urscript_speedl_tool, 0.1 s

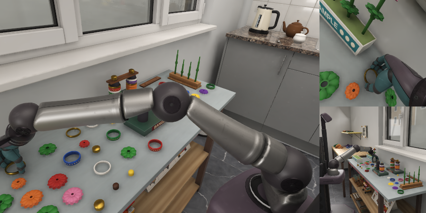R -410 521 435, 0 100 0, -94 0 34, 51, tips 15 12 124, 21 77 125, 4 80 125, -12 74 122, -27 76 109. Base. Camera 536, 4 53 85, 100 -8 0

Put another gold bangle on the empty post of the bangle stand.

speedl(in_tool([-0.006, 0.005, -0.075, 0.00, 0.00, 0.00]), a=5)
rq_move(159)
set_thumb([0.000, 0.000, 0.000])
set_index([0.000, 0.000, 0.000])
set_middle([0.000, 0.000, 0.000])
set_ring([0.000, 0.000, 0.000])
set_little([0.000, 0.000, 0.000])
set_base([0.000, 0.000, 0.00])
